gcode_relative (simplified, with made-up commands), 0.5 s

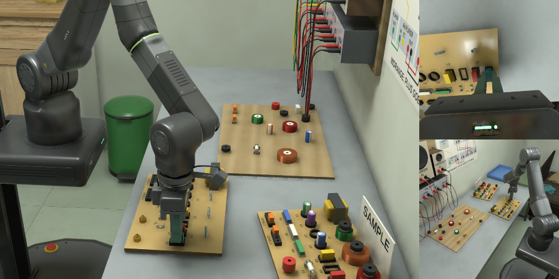R 440 -405 37, 0 1 -100, 0 -100 -1, 11. Base. Camera 565 -1333 735, -6 89 -46, 100 7 1

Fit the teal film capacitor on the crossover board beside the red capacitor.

G91 G1 X-0.3 Y-0.2 Z-4.0 A0.0 B0.0 C0.0 S21.0
